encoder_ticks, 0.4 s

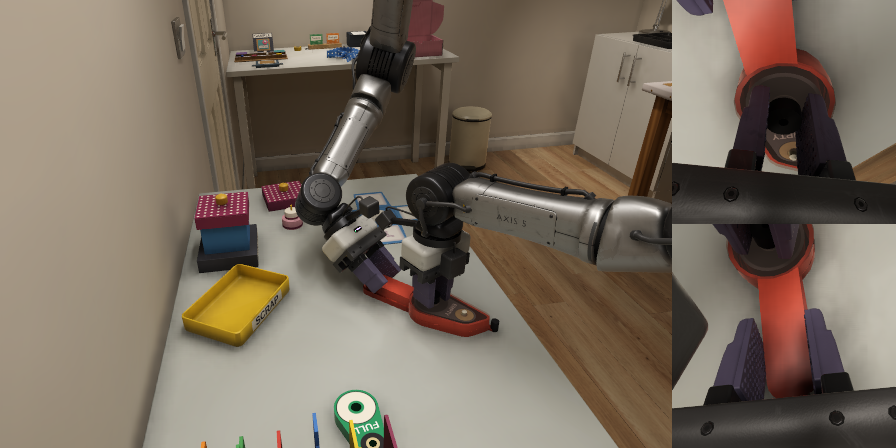R joints -32 23 -9 97 76 -65 72, 148 -186 36, -3 80 -60, 100 3 0, 31. L joints 18 3 -96 90 18 -84 -12, 142 -96 41, 0 -1 -100, -96 28 0, 23. Torso joints 653. Base. Camera 703 209 519, -65 -58 -49, -65 76 -3
1689,2311,1941,3150,2912,1306,2867,31,2256,2087,960,3069,2250,1088,1909,23,653,0,0,2048

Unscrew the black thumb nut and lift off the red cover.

1688,2311,1942,3150,2913,1307,2867,0,2111,2082,1135,3069,2115,1052,2336,0,653,0,0,2048
